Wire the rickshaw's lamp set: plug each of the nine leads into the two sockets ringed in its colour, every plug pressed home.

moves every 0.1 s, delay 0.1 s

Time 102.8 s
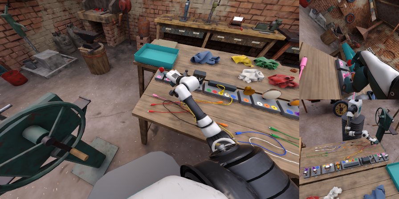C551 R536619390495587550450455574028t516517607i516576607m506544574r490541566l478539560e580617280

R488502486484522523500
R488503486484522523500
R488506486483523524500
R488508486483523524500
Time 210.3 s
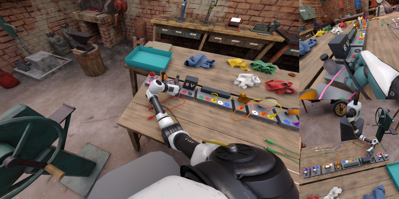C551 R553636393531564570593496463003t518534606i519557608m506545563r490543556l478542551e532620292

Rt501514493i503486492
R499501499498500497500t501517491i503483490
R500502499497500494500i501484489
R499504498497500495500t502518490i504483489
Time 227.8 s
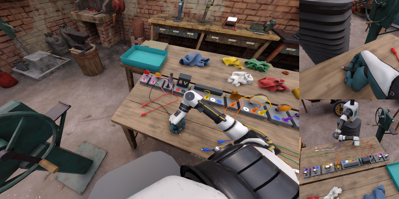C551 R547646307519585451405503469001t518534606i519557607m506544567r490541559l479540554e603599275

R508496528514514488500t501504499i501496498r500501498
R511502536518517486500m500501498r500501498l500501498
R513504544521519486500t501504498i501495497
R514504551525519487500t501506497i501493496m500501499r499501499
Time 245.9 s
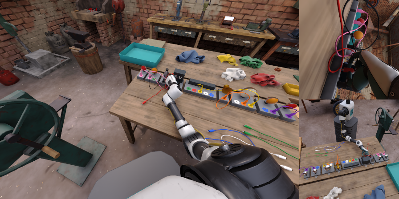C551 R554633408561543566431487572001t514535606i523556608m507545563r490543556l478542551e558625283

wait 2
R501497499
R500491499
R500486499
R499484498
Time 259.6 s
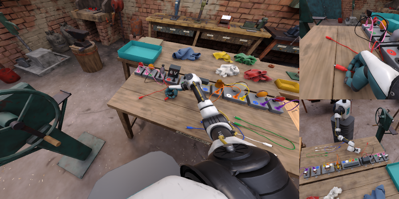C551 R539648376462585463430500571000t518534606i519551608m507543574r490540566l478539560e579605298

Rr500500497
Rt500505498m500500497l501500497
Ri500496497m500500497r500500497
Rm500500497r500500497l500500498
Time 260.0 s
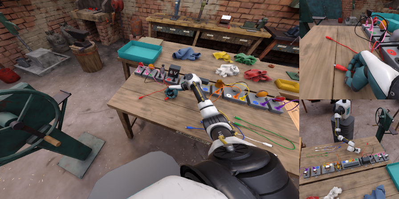C551 R539648376462585463430500571000t518535606i520551608m507543571r490540563l479539557e579605298

Rm500500497l500500498
Rm500500497r500500497l500500498
hold
Rt499500500i500502499m499500500r500500499
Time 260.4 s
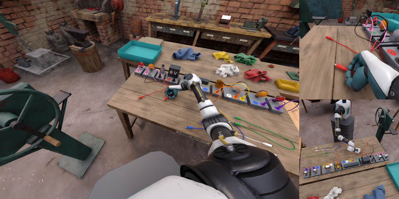C551 R539648376462585463430500571000t518536606i519551608m507543568r490540560l479539555e579605298

R499499499500500499500t498491502i498515501m500500504r500500503l500500502
Rt497484502i497524500r500500504
Rt497482501i497523500l500501504
R500496498t497485500i497518499m500500504r500500502
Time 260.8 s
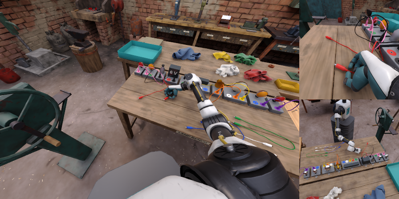C551 R539648376463585463430500571014t517527607i517568608m507543570r490540562l478539556e579605298

R501492499t497488499i498511499r500500502l500500502
R504484502t499494499i499504500r500500502
R506476506t500500499i500497500r500500502l500499501
R508473508t501503499
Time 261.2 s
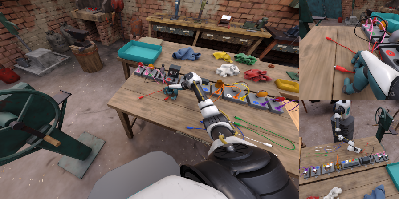C551 R540645376463585463430501571033t515515607i516581607m506543574r490540565l478540559e580604298

R509474508
R508480506t501501500
R506485505i500499500l501500500
R503491502
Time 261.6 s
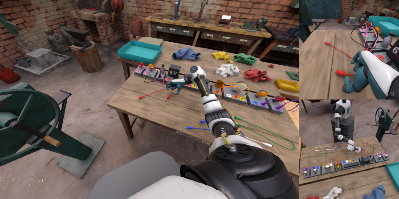C551 R544636380463585463430500571028t516517606i516577607m506543574r490540566l478539559e581599302

hold
hold
hold
R494506493t501506500i501490501
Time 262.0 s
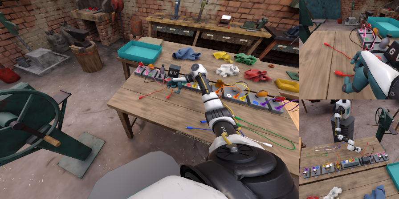C551 R544634381463585463430500571027t516517607i516576607m506543574r490540566l479539559e581599303

R489514487499499501500
R487520485499498501500i501495500
R488520487499498501500i500497500
R491519490
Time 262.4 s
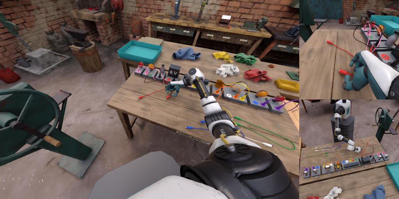C551 R540642376463584461428501570017t517523607i517568608m506543574r490540566l479539559e580603299

R493516493500499501500t500499500
R496511495t500502499i501494498
R498507496t500504500i500500499
R499503497t500506498i501494497m500500499r500500499l500500499
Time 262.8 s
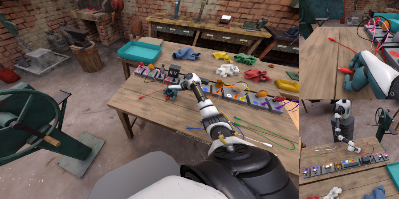C551 R538647374462584461428500569014t517525606i518564607m506543574r490540566l479539559e579605298

R499501498t500502500i499503501m500500501r500500501l500500501
hold
Rr500500501l500500501
R499500497499500500500i500501500
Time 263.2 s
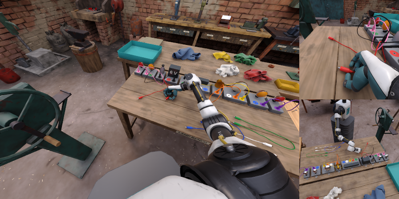C551 R538648374463584462428500569013t517527606i517566608m506543575r490540566l479539560e579605298

R498499495
R496499493
R496500492
R496500493
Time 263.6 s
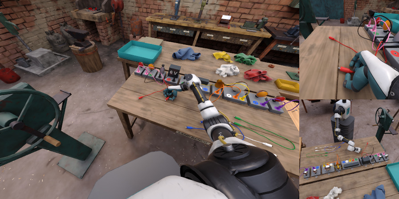C551 R537648373463584462428500569013t517527606i517566608m506543575r490540566l479539560e580606296

R498500495
hold
R499500497
Rl500500499
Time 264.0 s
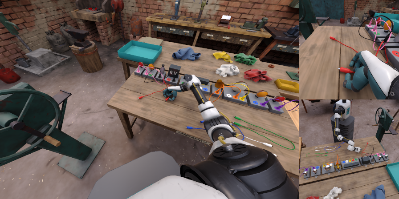C551 R537648372463584462428500569013t517527606i517566608m506543575r490540566l479539560e580606296

Rt501505500i501495500
hold
Ri500495500
Ri500495500
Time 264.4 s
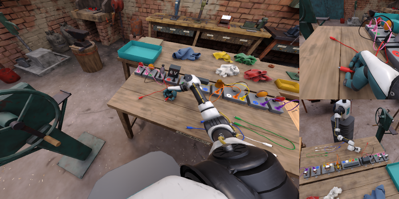C551 R537648372463584462428500569006t518531606i518562608m506543575r490540566l479539559e580606296

Rt500502500i500495500
Ri501495500
Rt500499500i500499500
Rt500502499i501497499m500500499r500500499
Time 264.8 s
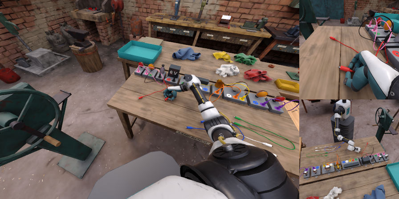C551 R537648372463584462428500569003t518532607i519558608m507543575r490540566l479539559e580606296

Rt500504498i500496498m500500497r500500497l501500497
Ri501496498
Rt500504498i500496498m500500497r500500497
Ri501496498m500500497r500500497l500500497
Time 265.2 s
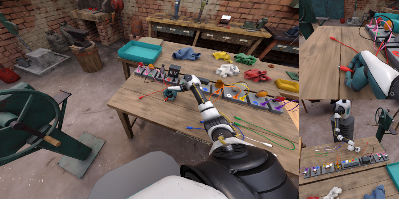C551 R537648372463584461428500569002t518533606i519557608m507543572r490540563l479539557e580606296

Rm500500497r500500497
R500499498t500505498i501494498m500500497r500500497
R500493500t501509496i502491495m500500497l500501498
R501486502501500499500t501512494i502488493m500500497r500501498
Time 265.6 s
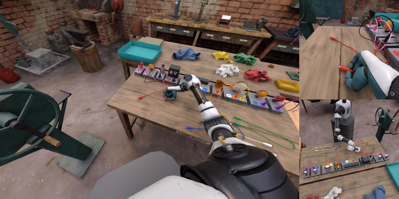C551 R537647372463584461428500569001t518534606i519557608m507543568r491540560l479540554e580606296

R501479509506501495500t501511495i502489494m500500497r500501498l500501498
R501476516511501489500t501507496i500493496m500500497r500501498l500501498
R501478522515501484500t501506497i499494497m500501498r499501498
R501482525519501481500m500501498l500501498
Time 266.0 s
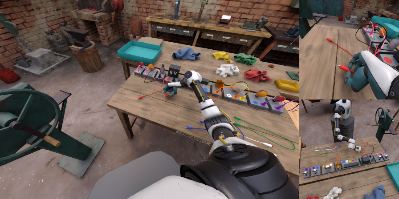C551 R538640377471591470428500570001t517534607i519556608m507543565r491541558l479541552e581605297

R501485527522501479500t501507497i501493497r499501499
R501486527523501477500m500501499r500501499
R501488525524501476500t501508496i502492496
R501489524524501476500t501510495i502491495r500502499
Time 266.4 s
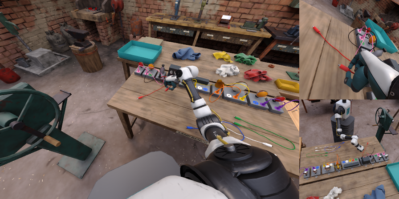C551 R540635390500600500430500571002t517534607i519556608m507545563r490542557l478542551e573608299

R501491523524501476500t501511494i502490494
R501492524524501476500t502512493i502489493
R501493525524501476500t502513492i502488492
R502493527524502476500
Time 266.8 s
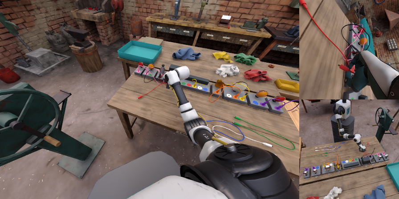C551 R542632402532589533431499572001t517534607i519555608m507545563r490543556l478542551e559615297

R502494528523502477500t501512494i502490494
R503497528521501479500i502490495
R504500527517500482500
R505504524514500486500
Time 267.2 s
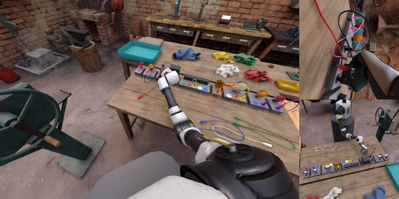C551 R544629415557562555432498573000t517536606i519553606m507545563r490543556l478542551e547618296

R504505519509500491500
R503506512
R502502506502500499500t502510495i502491496
R501500501t502506497i501495498
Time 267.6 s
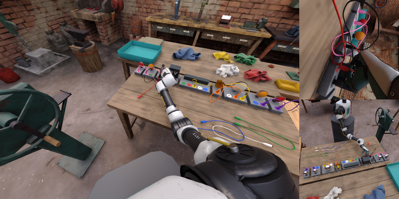C551 R546631422563549560432497573000t517536606i519553607m507545563r490543556l478542551e544616299

Rt502505498
hold
hold
R500495498
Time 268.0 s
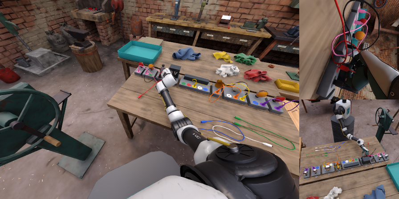C551 R546631422563549561432497573000t517536606i519553607m507545563r490543556l478542551e544616299

R500492496
R500489495
R500489496
R500491498
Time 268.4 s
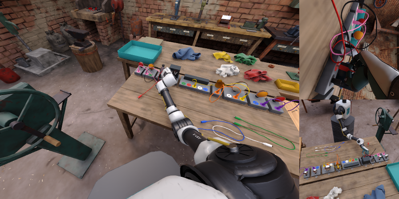C551 R547629421563549561432497573000t517535606i519553607m507545563r490543556l478542551e544617298

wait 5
R500497499
hold
hold
hold
R502499504
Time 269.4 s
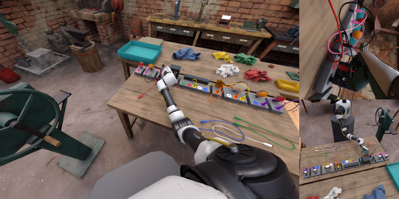C551 R547627421563549561432497573000t517535606i519553607m507545563r490543556l478542551e544616298

R505500509
R506500512
R505502511
R503501508
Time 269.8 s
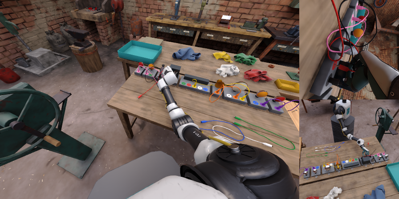C551 R549628426563549561432497573000t517535606i519553607m507545563r490543556l478542551e544613302

R502502504
R501501501
R500502499
R499501498
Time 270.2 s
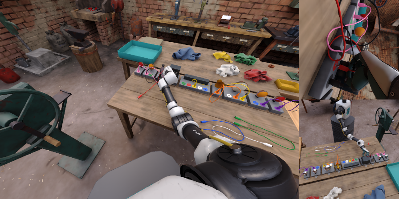C551 R550630428563549561432497573000t517535606i519553607m507545563r490543556l478542551e544613303

hold
Rt501507497
Rt501508496i501493496
Rt502510495i502492495
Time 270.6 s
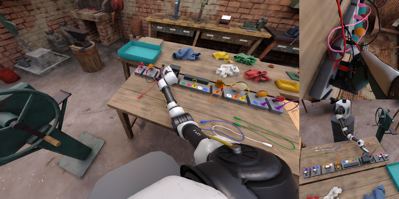C551 R550630428563549561432497573000t517536606i519553607m507545563r490543556l478542551e544613303

R498500498t502512494i502491494
R497499496i501489494
R497497495t502508496i497493496
R497497494t503505498i500495498
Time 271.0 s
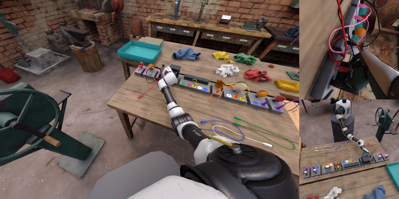C551 R549630427563549561432497573000t515537606i519553607m507545563r490543556l478542551e544613303

R497498493
R497499492
R497499492
R497498492t503507497i501494497
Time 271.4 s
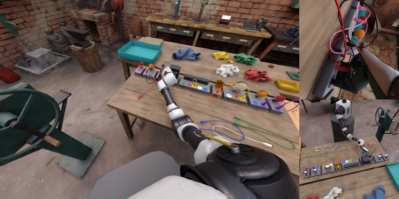C551 R548630424563549561432497573000t516536606i519553608m507545563r490543556l478542551e544615301

Rt502508496i501493496
R499499497t502507497i501494497
Rt502506497
hold
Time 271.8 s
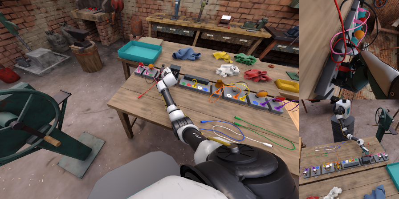C551 R547630423563549561432497573000t516536606i520553608m507545563r490543556l478542551e544616299

Rt503508497i501493496
R499496499t503509496i501492495
R499495501t503510495i501491494
R500495505t502509496i500492495
R501495510t501506497i499494497
